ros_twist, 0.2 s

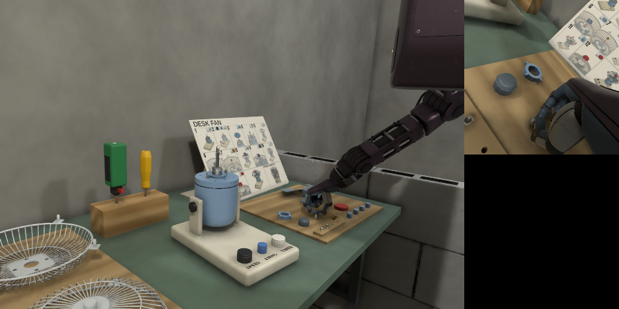R 301 -314 18, 0 7 -100, 100 6 0, 0, tips 15 34 90, 16 43 91, 6 36 59, -8 34 53, -18 33 48. Base. Camera 75 569 363, 50 -85 -20, -86 -51 4

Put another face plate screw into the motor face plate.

twist: {linear: {x: -0.002, y: 0.017, z: -0.001}, angular: {x: 0.00, y: 0.00, z: 0.00}}
gripper: {position: 0.000}
thumb: {thumb_x: 0.002, thumb_y: 0.016, thumb_z: -0.003}
index: {index_x: 0.003, index_y: -0.015, index_z: -0.006}
middle: {middle_x: 0.000, middle_y: 0.000, middle_z: -0.008}
ring: {ring_x: 0.000, ring_y: 0.000, ring_z: 0.000}
little: {little_x: -0.001, little_y: 0.005, little_z: 0.000}
cmd_vel: {linear: {x: 0.000, y: 0.000}, angular: {z: 0.00}}
